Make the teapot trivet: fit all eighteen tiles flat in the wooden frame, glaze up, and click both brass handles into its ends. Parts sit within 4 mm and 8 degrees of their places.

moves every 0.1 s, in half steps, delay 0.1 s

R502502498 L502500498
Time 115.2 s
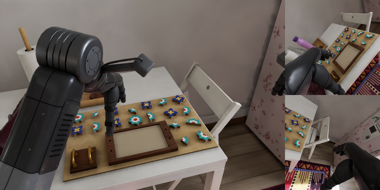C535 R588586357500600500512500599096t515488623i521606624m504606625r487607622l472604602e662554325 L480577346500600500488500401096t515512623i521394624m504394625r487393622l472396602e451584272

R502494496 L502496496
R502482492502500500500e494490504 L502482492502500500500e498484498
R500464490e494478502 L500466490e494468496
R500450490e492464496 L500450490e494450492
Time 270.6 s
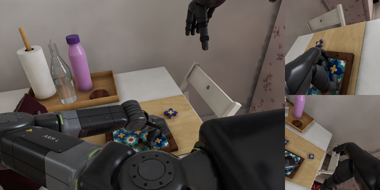C535 R535552392500600500485500599096t515488623i521606624m504606625r487607622l472604602e616525375 L506646386503600500443501418022t516480606i517428608m506456569r490459561l478460556e428576326

L502500498r500501503l501501502
L502490498m500500502l501500502
L504482500m500500501r500500502
L508484512500504500500m500500501
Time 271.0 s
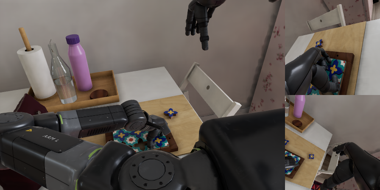C535 R535552392500600500485500599096t515488623i521606624m504606625r487607622l472604602e616525375 L506645386503600499443501418024t517480606i516426608m506456573r490460565l479461559e428575325

L514494526500510502500
L522502554500514502500
L532502578500514502500e542484570
L540502594500514502500e556486580
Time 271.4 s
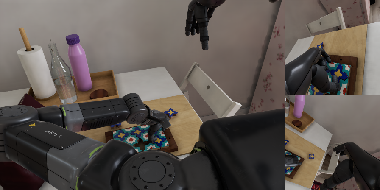C535 R535552392500600500485500599096t515488623i521606624m504606625r487607622l472604602e616525375 L509643394502600499438501422024t517480606i516426608m506456574r490460566l479461559e433573334

L542500602502516502500e562490578
L542500602502516502500e566498572
L540502600502516500500e570508568
L538506590502514500500
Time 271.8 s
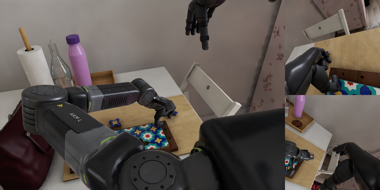C535 R535552392500600500485500599096t515488623i521606624m504606625r487607622l472604602e615525375 L516644412501600499431500428024t517480606i516426608m506456574r490460566l479461559e442572346

L532514576502514502500
L522520552502514502500
L514518532502510502500
L506512514502506500500
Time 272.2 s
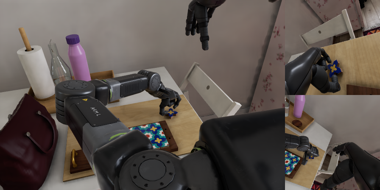C535 R535552392500600500485500599096t515488623i521606624m504606625r487607622l472604602e615525375 L522646427500600499423499436024t517480606i516426608m506456574r490460566l479461559e455577356

hold
hold
hold
L500510500
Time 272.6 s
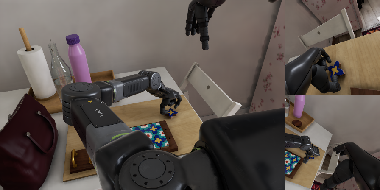C535 R535552392500600500485500599096t515488623i521606624m504606625r487607622l472604602e615525375 L523647429500600500422500438024t517480606i516426608m506456574r490460566l479461559e457579357

L500518500
L500522498
L500518498
hold
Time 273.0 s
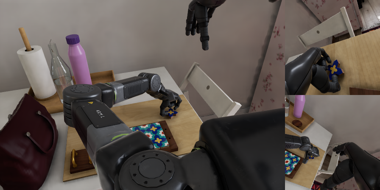C535 R535552392500600500485500599096t515488623i521606624m504606625r487607622l472604602e616525375 L523650430500600500422500438024t517480606i516426608m506456574r490460566l479461559e457581357

hold
hold
Lt500497500i500503500
Lt500495500i501505500
Li501505500
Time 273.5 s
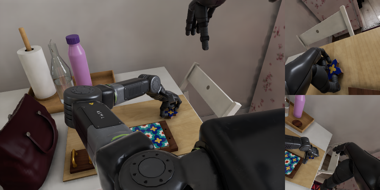C535 R535552392500600500485500599096t515488623i521606624m504606625r487607622l472604602e616525375 L523651430500600500422500438021t517478606i517428608m506456574r490460566l479461559e457581357

Li501505500
Lt500501500i500501500
Lt500500499i500503498m500500499r500500499l500500499
Lt500498499i500504498m500500497r500500497l500500497
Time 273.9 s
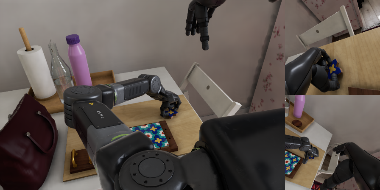C535 R535552392500600500485500599096t515488623i521606624m504606625r487607622l472604602e616525375 L523651430500600500422500438017t517476607i517431608m506456574r490460566l479461559e457581357

L502492498
L502482498t500497499m500500497r500500497l501500497
L498470494500498500500t500498499m500500497r500500497
L492466486500494500500t500499499m500500497l500499498
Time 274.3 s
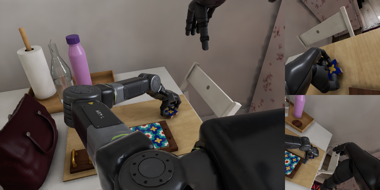C535 R535552392500600500485500599096t515488623i521606624m504606625r487607622l472604602e615525375 L523649430500600500422500438017t517476607i517432608m506456571r490460563l479461556e457580357

L480462468500490500500r499499498e464458480
L466464448500488500500
L450474426500486500500
L438488408500484500500t500498499m500500499
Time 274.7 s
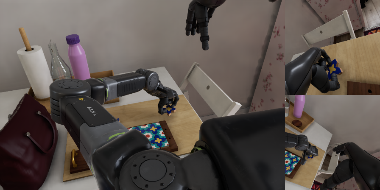C535 R536552392500600500485500599096t515488623i521606624m504606625r487607622l472604602e616525375 L518641422500600500426500432017t517476606i517432608m506456568r490459560l479460554e446572350

L432498398500484500500t500497499i501504499r500499499l500499499
L430500398500484500500i501505499m500499498r500499498
L432502400498484500500i501505498m500499498r500499498l500499498e434490406
L434502400498484502500t500496498m500500497r500499498
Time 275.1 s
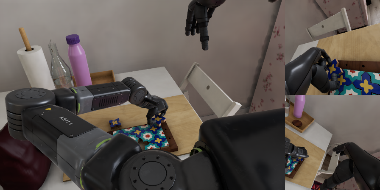C535 R535552392500600500485500599096t515488623i521606624m504606625r487607622l472604602e616525375 L506640405500600501433501425017t517476607i517432608m506456567r490458559l478459554e434570337

L442506412498484502500m500500497r500499498l500499498
L450512424498486500500r500499498
L464516446498488500500
L478514466500490500500t500497499
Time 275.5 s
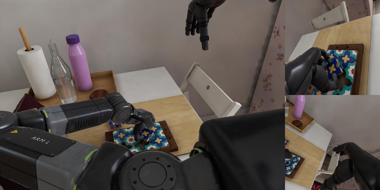C535 R535552392500600500485500599096t515488623i521606624m504606625r487607622l472604602e616525375 L492641386500600500443500418017t517475607i517432608m506456563r490457557l478458551e423571314

L492510484t500498499i501504499m500500501
Lt499499499i500503499m500500502r500501502l501501502
L502500498498500502500m500500503
Lt500499499m500500503r500501503l501501502
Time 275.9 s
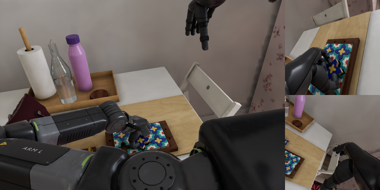C535 R535552392500600500485500599096t515488623i521606624m504606625r487607622l472604602e616525375 L490643383500600500446500416017t517476607i517432608m506456564r490457557l478458552e422571312

Ll501501502
hold
L502502498500500498500
L502506498500502496500
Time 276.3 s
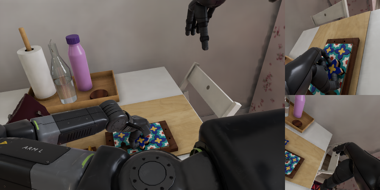C535 R535552392500600500485500599096t515488623i521606624m504606625r487607622l472604602e616525375 L490643382500600499446499416017t517476607i517432608m506456567r490458560l479460554e422571312

L502510498
L502510498500502498500
L504510498
L502510498
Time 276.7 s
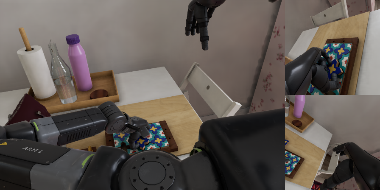C535 R535552392500600500485500599096t515488623i521606624m504606625r487607622l472604602e616525375 L490644382502600499445500417017t517476607i517432608m506456567r490458560l479460554e422572312

L502510498
L502508498
hold
hold
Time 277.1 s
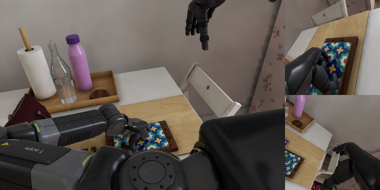C535 R535552392500600500485500599096t515488623i521606624m504606625r487607622l472604602e616525375 L490646382502600499445500417017t517476607i517432608m506456567r490458560l479460554e422572312

hold
Li500502500
Lt500501500i500501500
Li500499500
Lt500502500i500498500
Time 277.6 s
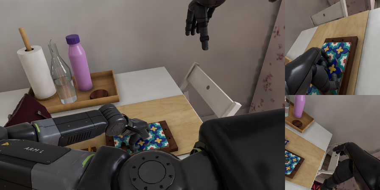C535 R535552392500600500485500599096t515488623i521606624m504606625r487607622l472604602e616525375 L490646382502600499445500417018t517476607i517432608m506456567r490458560l479460554e422572312

Lt500503500i500497500
Li499495500m500501503r500500502l500500502
Lm500501505r500502503l500500503
Li500498499m500500505r500502503
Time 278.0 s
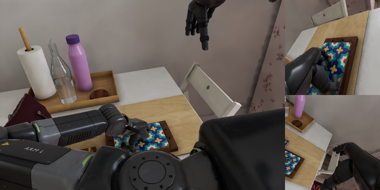C535 R535552392500600500485500599096t515488623i521606624m504606625r487607622l472604602e616525375 L490646382502600499445500417023t517479607i516427608m506457570r490459562l479460556e422572312

L502496500m500500504r500501503l500500502
L502486498t499500500
L498482504500506500500r500500502l500500501
L490490512500516502500
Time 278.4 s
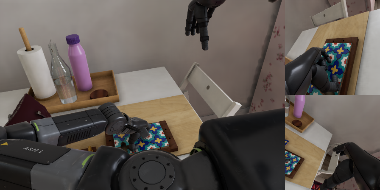C535 R535552392500600500485500599096t515488623i521606624m504606625r487607622l472604602e616525375 L490644382502600499444500417023t516479607i517426607m506457574r490460565l478460558e422571312

L476500532500526502500l500501501
L458502554500532502500
L444502570500534500500
L438500580500534500500
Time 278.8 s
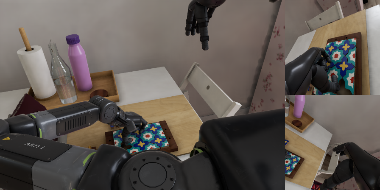C535 R535552392500600500485500599096t515488623i521606624m504606625r487607622l472604602e616525375 L482643392501600499429499430023t516479607i517426607m506457574r490460566l478461559e423570316

L438500580502536500500
L436500582502536502500e528518560
L440504574502536502500e534518566
L448510568502536502500e542522572
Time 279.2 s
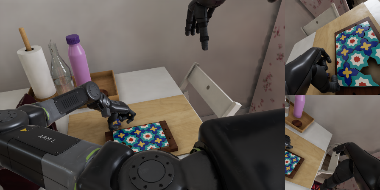C535 R535552392500600500485500599096t515488623i521606624m504606625r487607622l472604602e616525375 L470644407500600499415499447023t516479607i517426607m506457574r490460566l478461559e427573324

L460516550502534500500
L474518534502528500500
L484514518502518500500
L494506508502510502500
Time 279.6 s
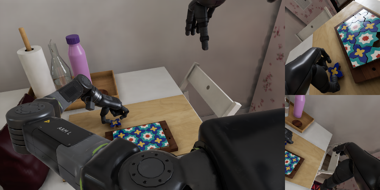C535 R535552392500600500485500599096t515488623i521606624m504606625r487607622l472604602e616525375 L463646416501600499406501466023t516479607i517426607m506457574r490460566l478461559e435578337

hold
L502500498500500502500
hold
hold
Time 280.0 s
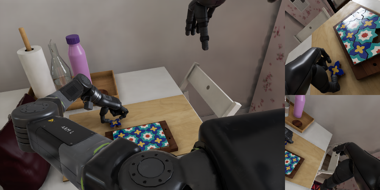C535 R535552392500600500485500599096t515488623i521606624m504606625r487607622l472604602e616525375 L463647417500600500405500469023t516479607i517426607m506457574r490460566l478461559e436579339

L500510498
L500518498
L502522498
L502516500
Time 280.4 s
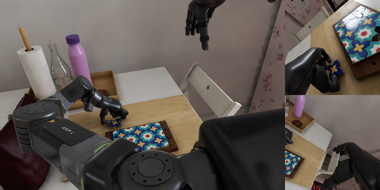C535 R535552392500600500485500599096t515488623i521606624m504606625r487607622l472604602e616525375 L462650417500600500405500468023t516479607i517426607m506457574r490460566l478461559e437581339

L502510498
L502504498
hold
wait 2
Lt501497500i500503500
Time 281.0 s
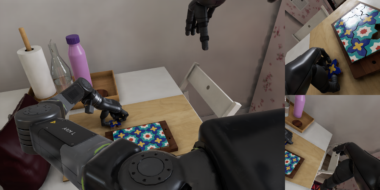C535 R535552392500600500485500599096t515488623i521606624m504606625r487607622l472604602e616525375 L462651417500600500405500468023t516479607i517426607m506457574r490460566l478461559e437581339

Lt501495500i500505500
hold
Li500505500
Lt500503500i500501500
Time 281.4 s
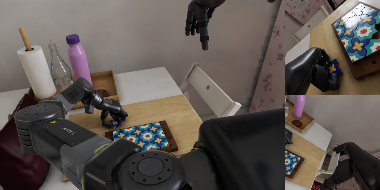C535 R535552392500600500485500599096t515488623i521606624m504606625r487607622l472604602e616525375 L462651417500600500405500468017t517476607i517431608m506457574r490460566l478461559e437581339

Lt500500499i501502499m500500499
Lt500497498i501504498m500500497r500500497l501499497
hold
Lt500497499i500503499m500500497r500500497
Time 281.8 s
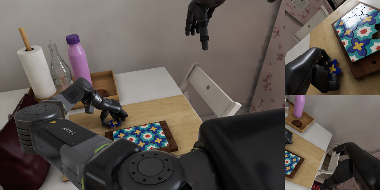C535 R535552392500600500485500599096t515488623i521606624m504606625r487607622l472604602e616525375 L462651417500600500405500468017t517476606i518432607m506457571r490460563l479460557e437581339

L502492498t500499500i500503500m500500497r500500497l500500498
L502482498m500500497r500499498l500500498
L504470494500494500500
L506464486500488500500r500498499
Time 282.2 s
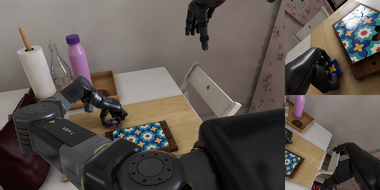C535 R535552392500600500485500599096t515488623i521606624m504606625r487607622l472604602e616525375 L463648416500600500405500467017t517476607i517432608m506456568r490460561l479460555e436580338

L510460468500478502500e462464452
L516462448500468500500e452458430
L524474422500462500500
L532488406500460500500
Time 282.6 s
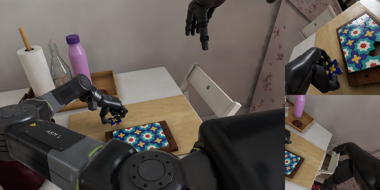C535 R535552392500600500485500599096t515488623i521606624m504606625r487607622l472604602e616525375 L465640407499600500414499449017t517476607i517432608m506457568r490458560l479460554e427573325

L536500396500460500500t500498498i501503498
L536500398500460498500t500497498i501504498m500499499r500500499l500499499
L534506408500460498500m500499498r499500498
L530510420500462498500t500497499i501505498m500500497r499499498l500499498
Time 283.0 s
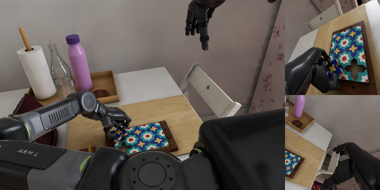C535 R535552392500600500485500599096t515488623i521606624m504606625r487607622l472604602e616525375 L472641387500600500431500427017t517476606i517432608m506456567r490458559l478459554e420570305

L522512444500468500500m500500497r500499498l500499498
L514514464498474500500t500496499r500499498
L508510484498484500500m500499498l500500499
hold
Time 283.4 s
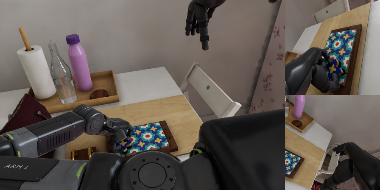C535 R535552392500600500485500599096t515488623i521606624m504606625r487607622l472604602e616525375 L475643379500600500446500416017t517476607i518432608m506455564r490457557l478458552e419571299

Lt500499499i500503499m500500501l501500500
L502500498500500500500m500501503r500501502l501501502
Lm500501504
L502502498r500501503l500501502
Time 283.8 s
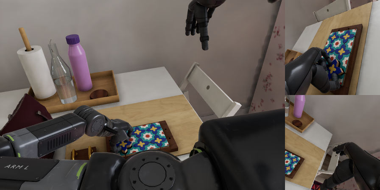C535 R535552392500600500485500599096t515488623i521606624m504606625r487607622l472604602e616525375 L475643379500600500446500416017t517476607i517432608m506456566r490458558l479459553e419571298

L502504498502502498500
L502508498502504498500
L502510498
L502510498
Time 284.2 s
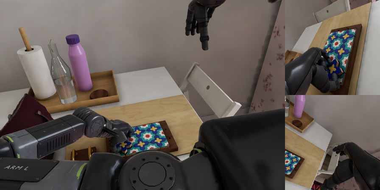C535 R535552392500600500485500599096t515488623i521606624m504606625r487607622l472604602e616525375 L475644379501600500445501417017t517476607i517432608m506456567r490459560l478460554e419571298

L502510498
L502510500
L502508500
hold
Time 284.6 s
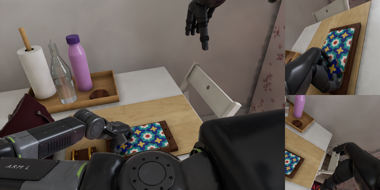C535 R535552392500600500485500599096t515488623i521606624m504606625r487607622l472604602e616525375 L475646379501600500445501417017t517476607i517432608m506456567r490459560l478460554e419571299

L502502498
hold
hold
Li500502500
Lt499500500i500501500
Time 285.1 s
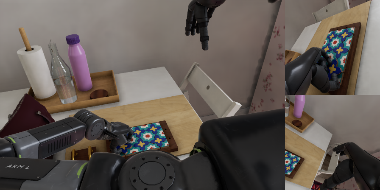C535 R535552392500600500485500599096t515488623i521606624m504606625r487607622l472604602e616525375 L475646379501600500445501417017t517476607i517432608m506456567r490459560l478460554e419572299

Lt500501500i500499500
Lt500502500i500498500
Lt500503500i500497500
Lt500503500i500496500m500500503r500500502l500500502
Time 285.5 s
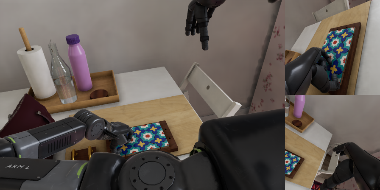C535 R535552392500600500485500599096t515488623i521606624m504606625r487607622l472604602e616525375 L475646379501600500445501417019t517477607i517430608m506456567r490459560l478460554e419572299

Lm500500505r500502503l501501504
Lm500500505r500502503
L502496500m500500504r500501503l501501503
L502484498t499500500l500500502e500488498
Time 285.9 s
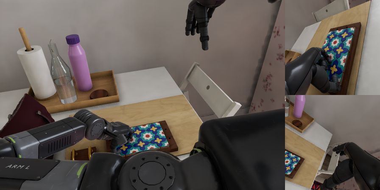C535 R535552392500600500485500599096t515488623i521606624m504606625r487607622l472604602e616525375 L475646379501600500445501417023t517480607i517427608m506456573r490461564l479461558e419571299

L502470498r500500502
L502462498r500499502
L502468498
L502482498
